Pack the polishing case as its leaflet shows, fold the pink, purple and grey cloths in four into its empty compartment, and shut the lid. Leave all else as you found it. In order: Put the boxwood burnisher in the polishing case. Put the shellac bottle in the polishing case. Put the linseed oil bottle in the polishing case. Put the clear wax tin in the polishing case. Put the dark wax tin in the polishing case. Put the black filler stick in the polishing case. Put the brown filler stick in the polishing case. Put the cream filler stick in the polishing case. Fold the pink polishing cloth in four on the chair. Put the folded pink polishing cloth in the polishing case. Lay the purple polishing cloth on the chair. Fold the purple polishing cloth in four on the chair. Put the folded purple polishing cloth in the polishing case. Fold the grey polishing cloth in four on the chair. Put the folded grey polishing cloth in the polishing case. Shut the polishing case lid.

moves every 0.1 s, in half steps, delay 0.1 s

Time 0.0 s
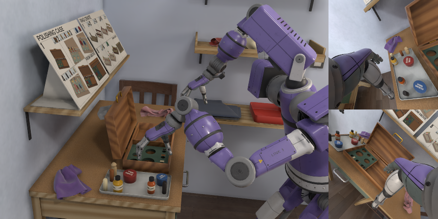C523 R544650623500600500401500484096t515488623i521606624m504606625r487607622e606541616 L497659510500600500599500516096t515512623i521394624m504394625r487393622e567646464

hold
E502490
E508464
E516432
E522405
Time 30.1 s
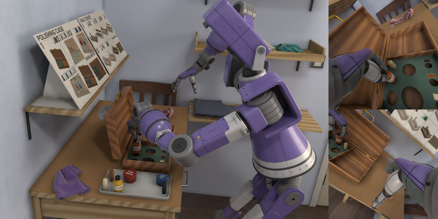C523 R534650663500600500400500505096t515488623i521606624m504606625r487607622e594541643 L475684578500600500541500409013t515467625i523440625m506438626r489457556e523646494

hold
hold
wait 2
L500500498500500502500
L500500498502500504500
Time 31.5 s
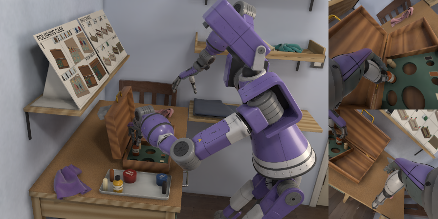C523 R534650663500600500400500505096t515488623i521606624m504606625r487607622e594541643 L475687578495600502541504409013t515467625i523440625m506438626r489457556e525649492

L500510500
L500508500
L500504500
hold
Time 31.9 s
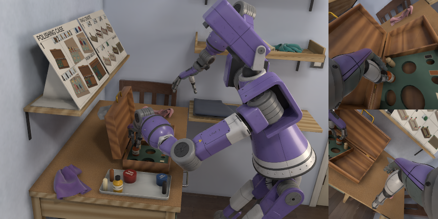C523 R534650663500600500400500505096t515488623i521606624m504606625r487607622e594541643 L475689578495600502541503409013t515467625i523440625m506438626r489457556e526649493

hold
L500502500
hold
L500504500
L500504502
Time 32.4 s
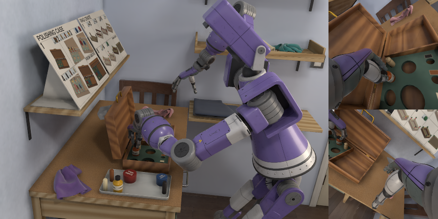C523 R534650663500600500400500505096t515488623i521606624m504606625r487607622e594541643 L475689578495600502541503409013t515467625i523440625m506438626r489457556e526649493

hold
L500502500
hold
Lt500489496i500504499m500508496
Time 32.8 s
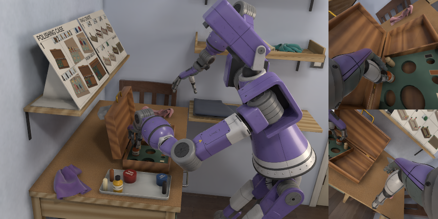C523 R534650663500600500400500505096t515488623i521606624m504606625r487607622e594541643 L475690578495600502541504409013t515467625i523440625m506438626r489457556e526649493

hold
hold
Lt500491498i500502499m500505498
Lt500497500i500501500m500502500
Lt500501500i500499500m500499500
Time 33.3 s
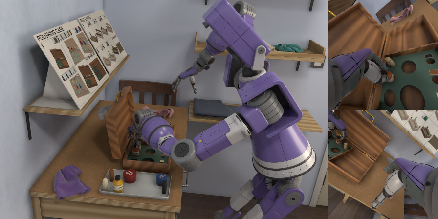C523 R534650663500600500400500505096t515488623i521606624m504606625r487607622e594541643 L475690578495600502541504409013t515467625i524440625m506438625r489457556e526649493

Lt500501500i500498500m500499500
Lt500502500i500498500m500498500
Lt500502500i500497500m500498500
Lt500506500i500495500m500495500r500501502
Lt500508499i499492500m500492499r500501505
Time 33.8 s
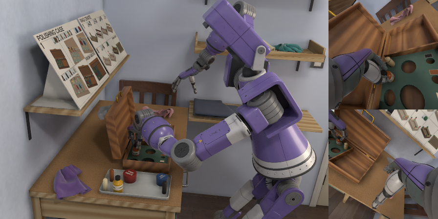C523 R534650663500600500400500505096t515488623i521606624m504606625r487607622e594541643 L475690578495600502541503409021t515471625i524436625m506434626r489457556e526650493

Lm500495499r501503506
Lm500499500r501502506
Lt500501500i500499500r500501505
hold
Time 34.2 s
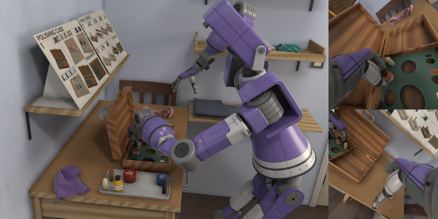C523 R534650663500600500400500505096t515488623i521606624m504606625r487607622e594541643 L475690578495600502541503409033t515477624i523429625m506429625r490460564e526650493

Lr500500502
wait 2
L500492500
L500482500
L500468500
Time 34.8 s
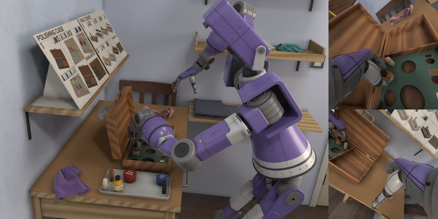C523 R534650663500600500400500505096t515488623i521606624m504606625r487607622e594541643 L475689578495600502541504409033t515477624i524429625m506430625r490460566e526649493

L500458498e486480492
L500458488
L502466472
L503478450
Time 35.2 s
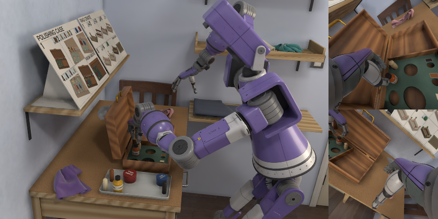C523 R534650663500600500400500505096t515488623i521606624m504606625r487607622e594541643 L475680576495600502541503409033t515477624i524429625m506430625r490460566e524646489

L503490434
L505498426
L503498426
L499498424
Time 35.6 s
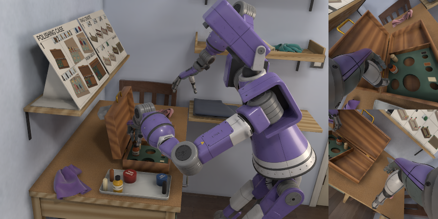C523 R534650663500600500400500505096t515488623i521606624m504606625r487607622e593541643 L476678562495600502541504409032t515477624i524429625m506430625r490460566e527646476

L495498426
L489500424500500498500
L483502420498500496500
L477502418498500496500
